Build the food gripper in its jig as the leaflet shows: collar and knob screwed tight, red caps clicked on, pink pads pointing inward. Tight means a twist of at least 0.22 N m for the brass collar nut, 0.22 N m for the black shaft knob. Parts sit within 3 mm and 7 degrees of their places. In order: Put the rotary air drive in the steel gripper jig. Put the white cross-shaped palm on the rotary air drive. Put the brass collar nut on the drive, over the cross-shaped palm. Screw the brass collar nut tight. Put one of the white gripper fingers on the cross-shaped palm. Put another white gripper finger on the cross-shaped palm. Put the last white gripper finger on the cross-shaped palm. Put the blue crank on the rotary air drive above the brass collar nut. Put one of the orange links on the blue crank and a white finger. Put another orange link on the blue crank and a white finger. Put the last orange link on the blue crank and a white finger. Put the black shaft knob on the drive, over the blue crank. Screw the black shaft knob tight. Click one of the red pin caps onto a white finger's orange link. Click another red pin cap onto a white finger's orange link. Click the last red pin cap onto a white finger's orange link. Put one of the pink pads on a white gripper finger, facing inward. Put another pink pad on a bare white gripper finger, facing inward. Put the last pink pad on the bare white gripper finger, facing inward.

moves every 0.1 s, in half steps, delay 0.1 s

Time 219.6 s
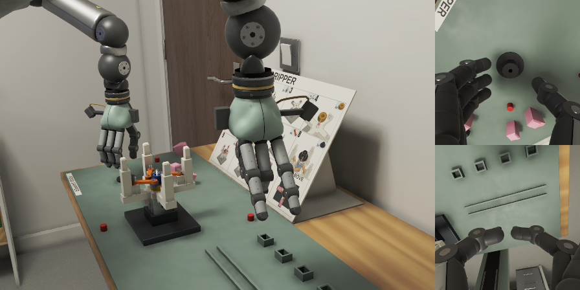C519 R511576412499600500521500402008t500487629i523603629m500512631r477601630e485480348 L436604530500600500539500592051t500541645i523471647m500472647r477471647e382498567

Lt500489499i500502500
R497498501 Lt500497499i500502500m500502500r500501500
Lt500499500i500501500m500501500
Lt500498500m500499500
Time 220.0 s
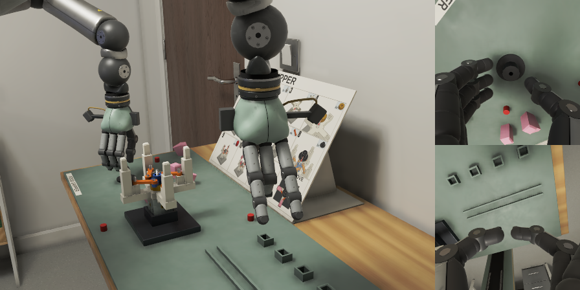C519 R512576411499600500516500401008t500487629i523603629m500512631r477601630e485480346 L436605530500600500534500594041t500532645i523473646m500473647r477473647e383499567

Lt500498500m500501500r500501500
R497498501 L497498501t500495500i500502500m500502500r500502500
Lt500498500i500499500m500499500r500499500
R497498501 Lt500498500i500501500m500500499r500501500
Lt500499500i500499500m500499500r500499500
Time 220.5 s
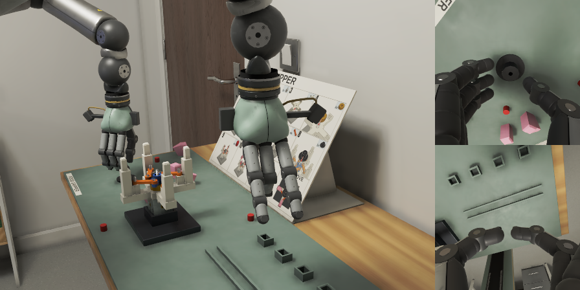C519 R512576411499600500517500401008t500487629i523603629m500512631r477601630e485480347 L436605530500600500534500594038t500530645i523474646m500474647r477474646e382499567

Lm500499500
hold
L497506501
L498522504
L500530504498500499500
L501528503
